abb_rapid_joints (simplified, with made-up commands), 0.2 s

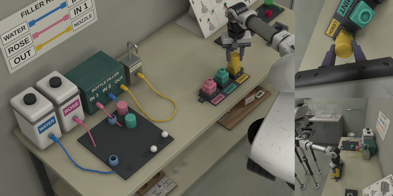R joints 92 100 -97 67 -78 88 32, 570 -543 94, 0 0 -100, 85 53 0, 40. Torso joints 631. Base. Camera 32 884 1426, 40 -58 -72, -86 -51 -7
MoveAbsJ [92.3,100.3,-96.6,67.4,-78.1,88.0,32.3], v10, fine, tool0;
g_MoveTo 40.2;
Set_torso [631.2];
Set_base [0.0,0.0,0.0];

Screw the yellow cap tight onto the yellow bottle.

MoveAbsJ [92.0,101.0,-98.0,66.8,-76.3,87.1,60.2], v30, fine, tool0;
g_MoveTo 30.4;
Set_base [-0.1,0.2,0.0];
